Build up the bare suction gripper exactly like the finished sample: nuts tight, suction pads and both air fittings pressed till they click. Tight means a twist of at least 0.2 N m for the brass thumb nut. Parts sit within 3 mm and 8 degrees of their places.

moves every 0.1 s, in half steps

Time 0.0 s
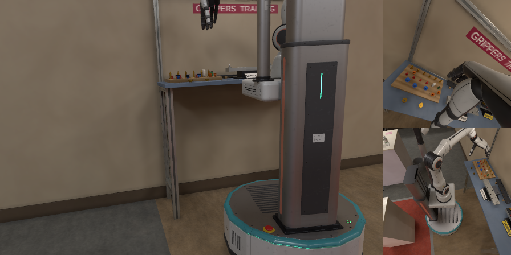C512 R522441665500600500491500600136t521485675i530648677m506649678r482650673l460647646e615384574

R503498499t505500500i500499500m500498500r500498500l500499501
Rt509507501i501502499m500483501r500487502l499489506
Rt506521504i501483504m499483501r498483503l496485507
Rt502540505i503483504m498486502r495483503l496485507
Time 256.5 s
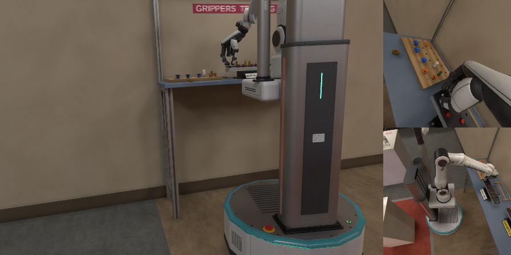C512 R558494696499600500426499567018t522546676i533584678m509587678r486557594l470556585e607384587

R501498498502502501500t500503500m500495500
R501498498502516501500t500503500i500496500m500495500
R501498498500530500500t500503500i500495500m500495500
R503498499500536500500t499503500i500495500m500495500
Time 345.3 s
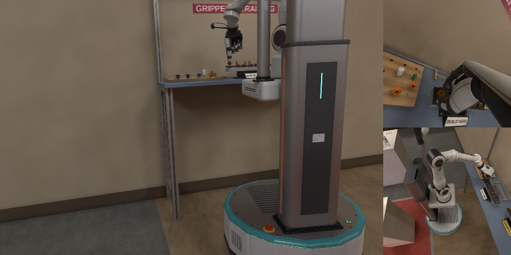C512 R560489695506599512508488599014t531540677i530594678m507557591r486553584l470553577e610383577

R505498503496466503500
R504498502496466503500
R503498504496466503500
R503496504498470504500
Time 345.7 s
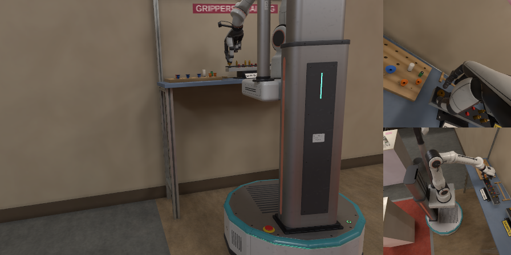C512 R560489695503600509482491598014t531540677i530594678m507557591r486553584l470553577e611383574

R504496505498474504500
R503498504499476502500
R503498504499476502500
R504498502496476503500
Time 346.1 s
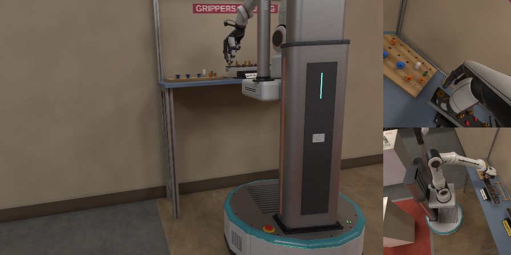C512 R560489696501600508464493593014t531540677i530594678m507557591r486553584l470553577e610383574

R504498502496476503500
R501500503496474503500
R500500504496472503500
R501500503496470503500
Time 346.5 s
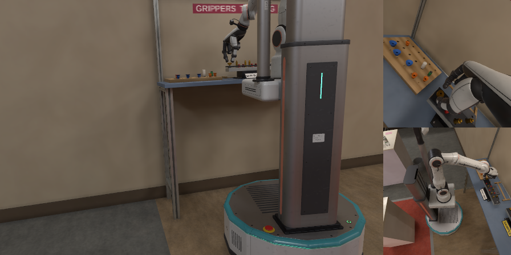C512 R560489697498600505447495584014t531540677i530594678m507557591r486553584l470553577e609383578

R501500503496468503500
R501514503497476501500
R498530499497488501500
R485528485
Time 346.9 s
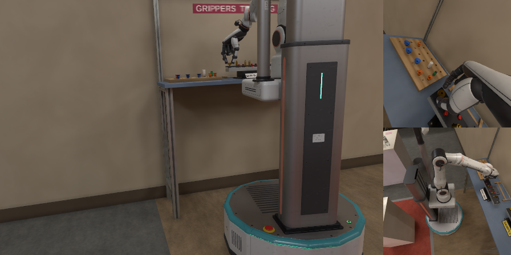C512 R559492697497600503433496574014t531540677i530594678m507557591r486553584l470553577e608384584

R471510473
R486498470502500501500
R516500474
R526500494
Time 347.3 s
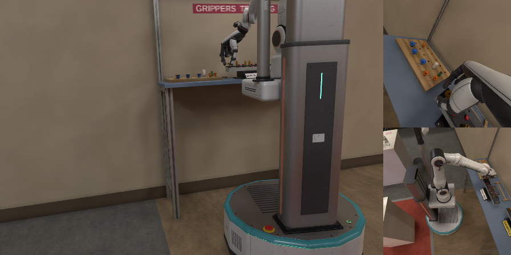C512 R557494692497600503433495574014t531540677i530594678m507557591r486553584l470553577e608383580

R520500513
R521498525
R528498524i498497500
R535500514i498494499
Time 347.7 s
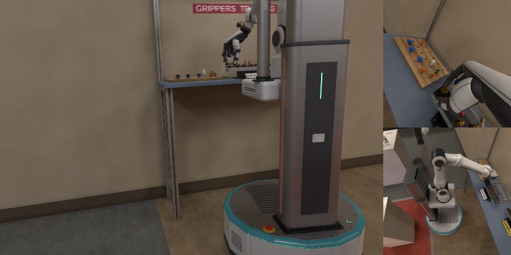C512 R562494696496600503433495574016t531540677i530598679m507557591r486553584l470553577e608383583

R537500506i497489497
R517500516i499487497
R492498532i500488496
R475498534i501499500
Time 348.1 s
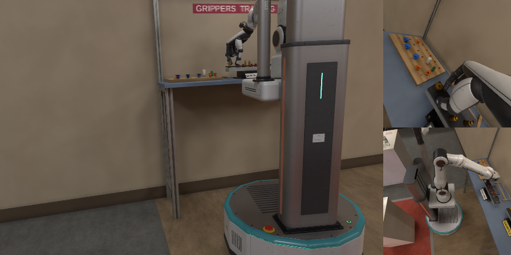C512 R565494700496600503433495574009t531540677i528585676m507557591r486553584l470553577e608384586

R469498524i501506502
R476498503i501509503
R483498484
R483496473i501503500
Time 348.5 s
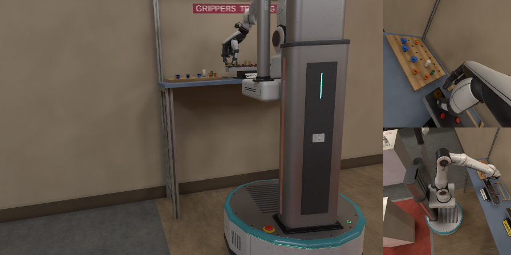C512 R560494702497600503433496574014t528539677i529592678m507557591r486553584l470553577e607384589

R474498472t505501500
R466498482t510505500
R464498490t509512499
R483500482t507519497
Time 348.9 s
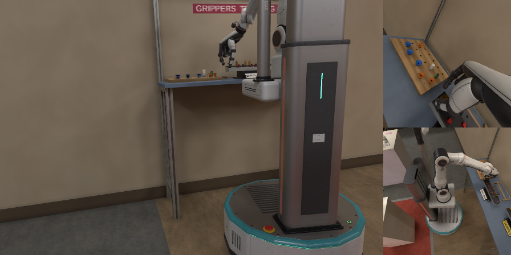C512 R554494698497600503433496574016t535538678i530593678m507557591r486553584l470553577e607384586

R508500468t502518496
R515498472t497502499
Rt495492501
Rt495488502
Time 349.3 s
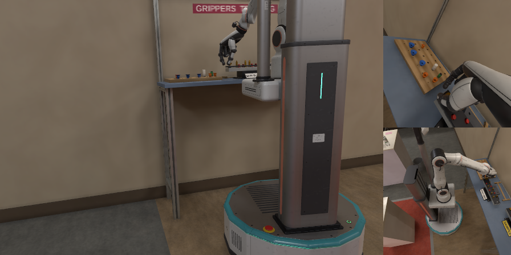C512 R555494693497600504433495574005t533549676i530593678m507557591r486553584l470553577e608383582

hold
R504500497t499496501
R515500490
R526500485
